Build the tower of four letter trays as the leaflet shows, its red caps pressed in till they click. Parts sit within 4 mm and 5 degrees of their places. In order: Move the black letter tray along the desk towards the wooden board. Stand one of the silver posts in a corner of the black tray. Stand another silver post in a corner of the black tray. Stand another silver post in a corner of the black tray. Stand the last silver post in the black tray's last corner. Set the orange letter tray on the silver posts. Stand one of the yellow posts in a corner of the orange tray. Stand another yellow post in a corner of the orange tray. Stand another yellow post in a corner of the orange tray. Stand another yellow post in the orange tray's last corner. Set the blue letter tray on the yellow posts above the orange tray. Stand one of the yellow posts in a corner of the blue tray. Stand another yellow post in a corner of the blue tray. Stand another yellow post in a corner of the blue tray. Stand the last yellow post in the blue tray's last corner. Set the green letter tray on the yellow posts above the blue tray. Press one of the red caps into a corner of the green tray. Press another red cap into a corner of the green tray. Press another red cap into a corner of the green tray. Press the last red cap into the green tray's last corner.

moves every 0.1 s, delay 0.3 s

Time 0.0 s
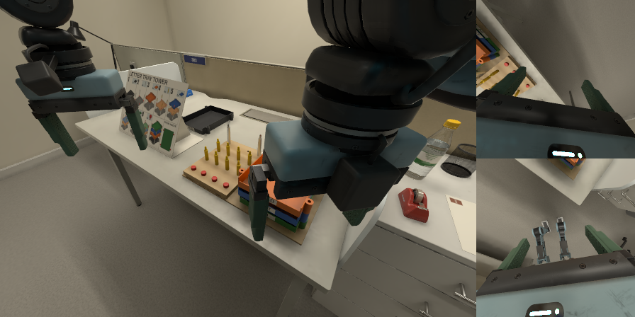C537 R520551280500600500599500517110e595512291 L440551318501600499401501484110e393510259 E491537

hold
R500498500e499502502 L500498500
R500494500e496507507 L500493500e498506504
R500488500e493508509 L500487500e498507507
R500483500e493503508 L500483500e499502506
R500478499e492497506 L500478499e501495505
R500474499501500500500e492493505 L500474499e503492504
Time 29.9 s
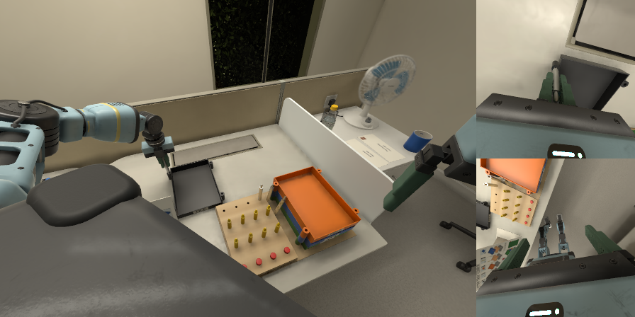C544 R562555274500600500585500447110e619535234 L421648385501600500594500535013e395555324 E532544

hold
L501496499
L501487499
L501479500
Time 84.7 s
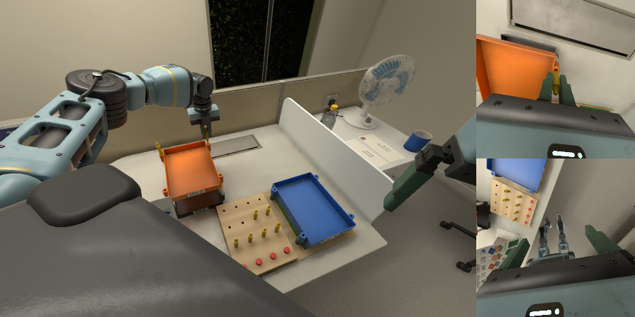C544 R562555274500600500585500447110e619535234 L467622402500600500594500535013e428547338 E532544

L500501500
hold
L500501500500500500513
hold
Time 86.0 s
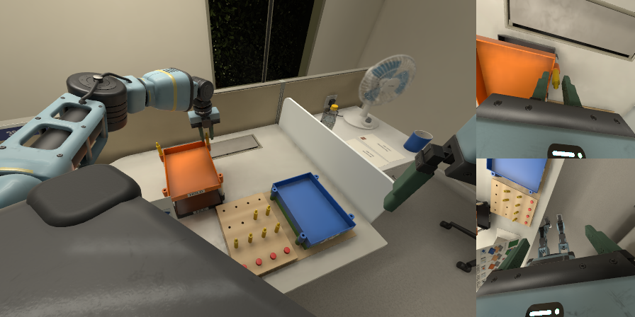C544 R562554273500600500585500447110e619535234 L467622401500600501594500535030e427546338 E532544

L515510453e482498494
L516513453e488500496
L515515453e492501497
L516514453
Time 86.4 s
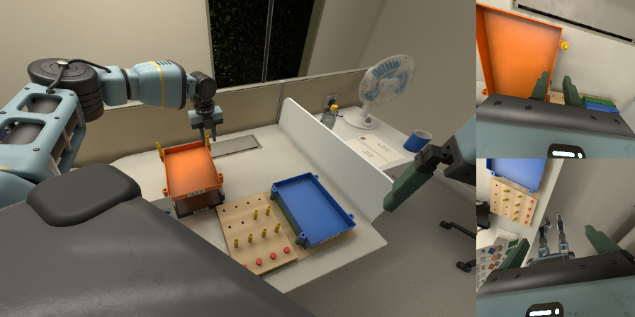C544 R562555274500600500585500447110e619535234 L472615386500600501594500535030e417540335 E532544

L516515453
L515516453
L515516454
L515516454e510502504
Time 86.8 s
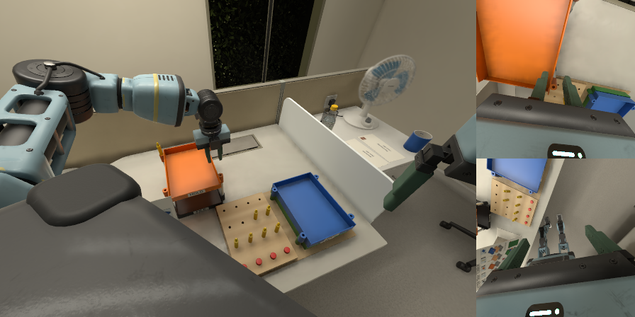C544 R562555274500600500585500447110e619535234 L479621365500600501594500535030e413540334 E532544

L515517454e514502505
L516517454e518506506
L516518454e522509507
L515519454e525511507
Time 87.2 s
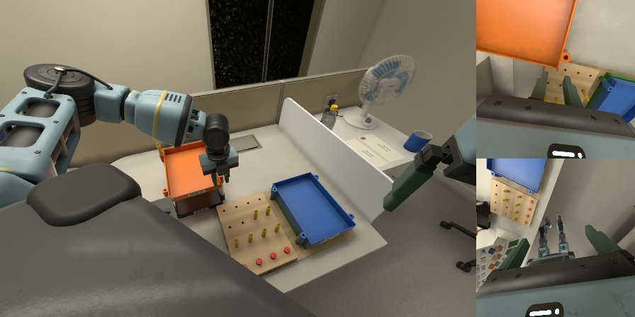C544 R562555274500600500585500447110e619535234 L486628344500600500593500535030e416542335 E532544

L515518454e528512506
L515517456e530514505
L512516463e528514504
L509512472
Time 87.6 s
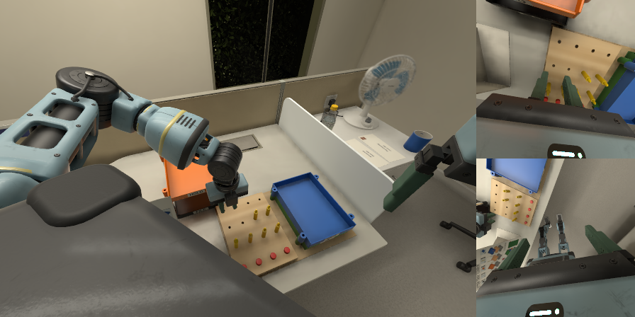C544 R562555273500600500585500447110e619535234 L492636323499600500594500535030e425546338 E532544

L505505485500500499500
L502501495
hold
hold
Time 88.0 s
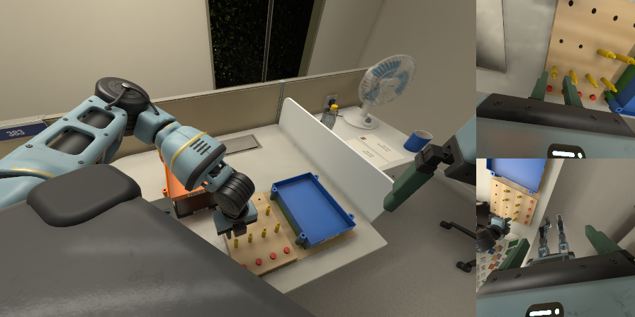C544 R562554273500600500585500447110e619535234 L497642307499600500593501535030e437551339 E532544

hold
hold
L499514501
L498528501
L498534500
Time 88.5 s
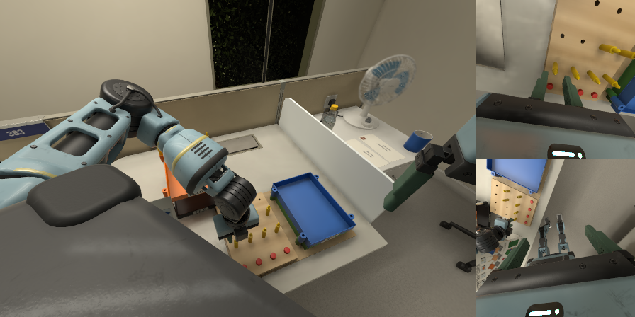C544 R562554273500600500585500447110e619535234 L498642306500600500594500535030e438552339 E532544

L500531500
L500521500
L500509500
L500502500
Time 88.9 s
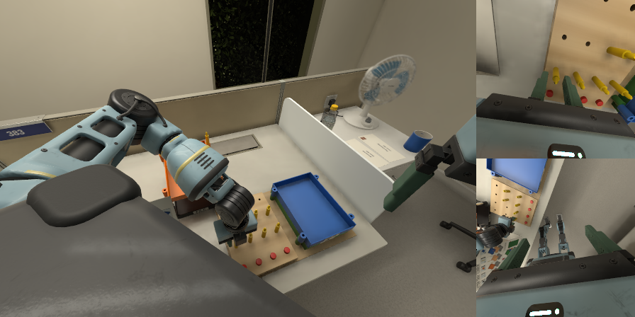C544 R562554273500600500585500447110e619535234 L497652306500600500594500535030e440558339 E532544

hold
hold
L500500500500500500470
hold
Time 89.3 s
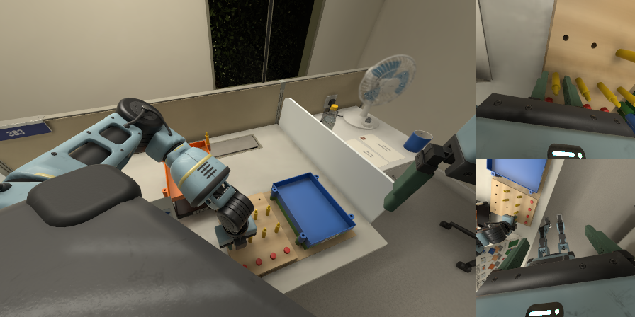C544 R562554273500600500585500447110e619535234 L497658306500600500593500535030e441562338 E532544

hold
hold
L500495500
L500486500
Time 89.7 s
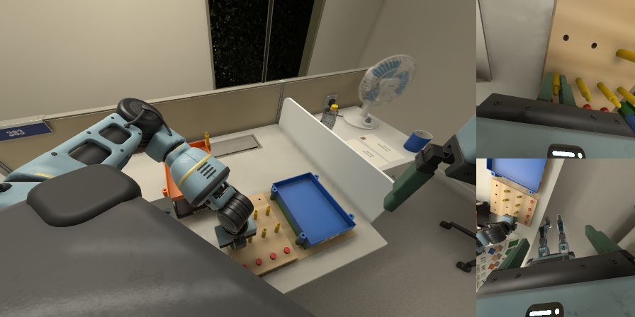C544 R562554273500600500585500447110e619535234 L497658306500600500593500536013e441562338 E532544

L497475502e493481502
L491465506
L485460511
L479459515
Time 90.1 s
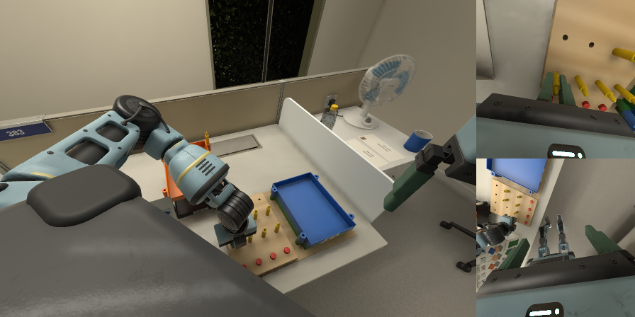C544 R562554273500600500585500447110e619535234 L497653306500600500594500535013e440560339 E532544

L475459517500500501500
L474460518
L473461519
L472462520
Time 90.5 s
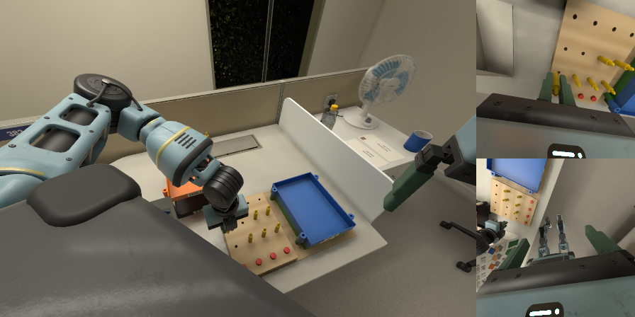C544 R562555274500600500585500447110e619535234 L491638311501600500594499535013e428549338 E532544

L471462519e457486479
L471463519499500501500
L468468519
L463476521
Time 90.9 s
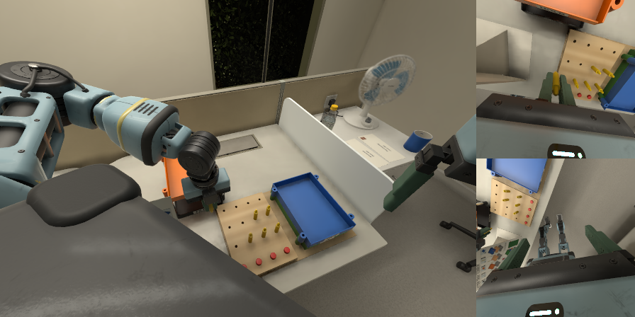C544 R562555274500600500585500447110e619535234 L478619320500600500594499535013e408540332 E532544

L458490521
L456504522
L456514522
L458520520
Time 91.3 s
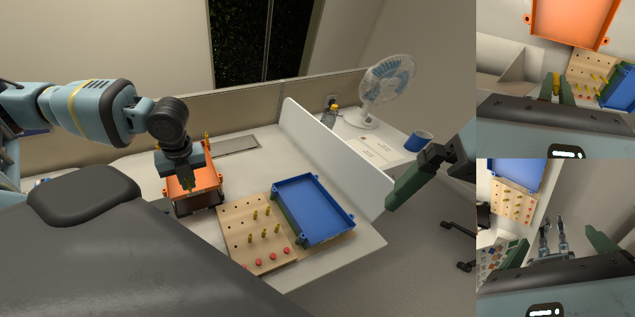C544 R562554273500600500585500447110e619535234 L463606328500600500594500535013e389540320 E532544

L463521517
L470517514500500501500
L480511510
hold
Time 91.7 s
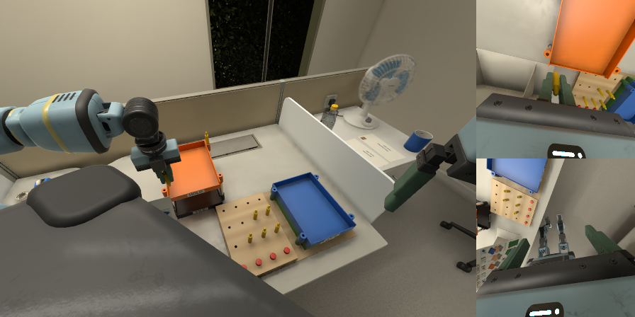C544 R562554273500600500585500447110e619535234 L444613337500600500594500535013e376549306 E532544

hold
hold
L500500500
L500502500
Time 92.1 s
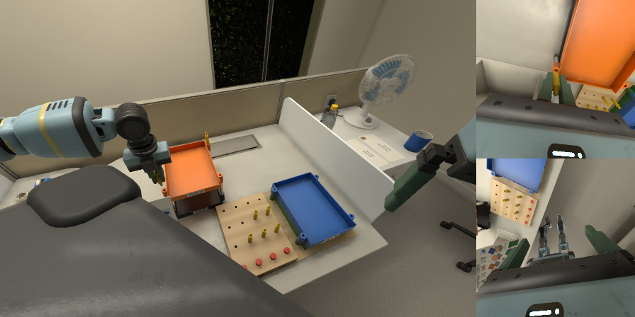C544 R562554273500600500585500447110e619535234 L437617341500600500594501535013e373551301 E532544

L501510498501500499500
L503518497
L502521498
L501518500
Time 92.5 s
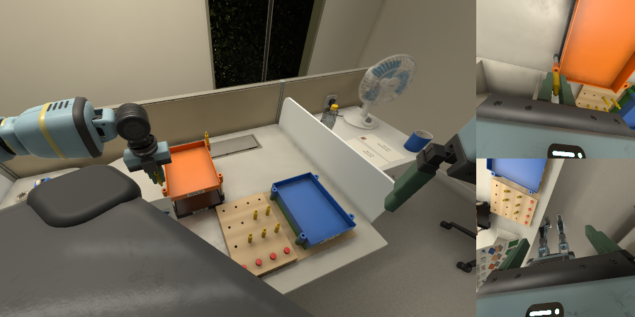C544 R562554273500600500585500447110e619535234 L438617341500600500594500535013e373551301 E532544

L500511500
hold
hold
hold
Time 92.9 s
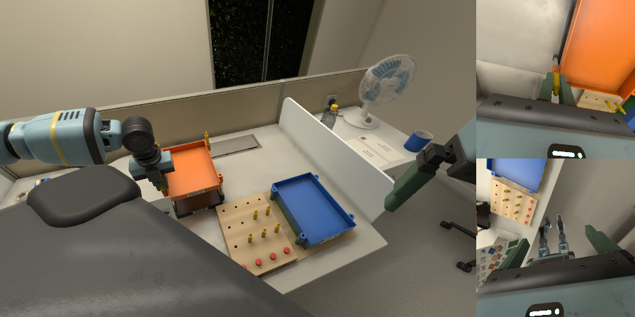C544 R562554273500600500585500447110e619535234 L438625340500600500594500535013e373551302 E532544

L500501500500500500513
hold
hold
hold
L500498500
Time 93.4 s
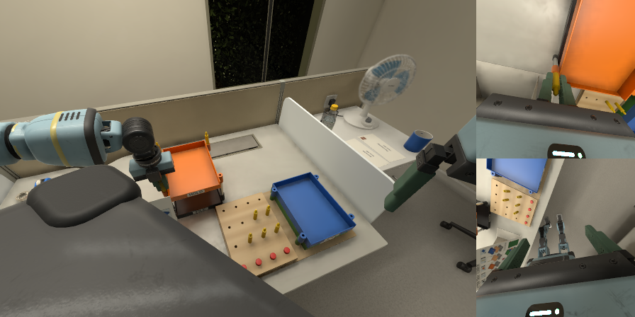C544 R562554273500600500585500447110e619535234 L438625340500600501594499535013e373551303 E532544

L500488500
L500475500500500500503
L503463499
L509457498
